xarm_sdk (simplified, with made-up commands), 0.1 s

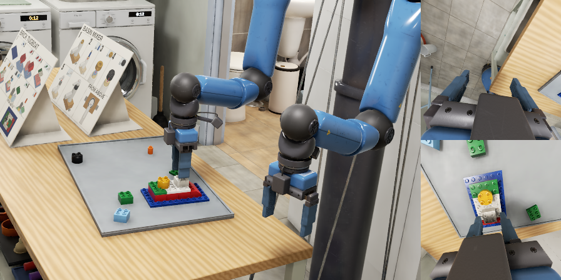R 441 -166 85, 0 0 -100, -40 -92 0, 41. L 496 230 130, 0 0 -100, 0 -100 0, 94. Base. Camera 1514 973 808, -67 -65 -38, -71 70 7
right.set_servo_cartesian([441.2, -166.0, 85.1, 179.9, 0.1, -23.4])
right.set_gripper_position(367)
left.set_servo_cartesian([495.6, 229.6, 130.0, 180.0, 0.0, 0.0])
left.set_gripper_position(850)
base.move(0.0, 0.0, 0.0)

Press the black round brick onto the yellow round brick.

right.set_servo_cartesian([448.5, -191.0, 88.8, 179.8, 0.1, -22.9])
left.set_servo_cartesian([495.6, 229.4, 129.9, 180.0, 0.0, 0.0])
base.move(0.1, 0.0, 0.0)
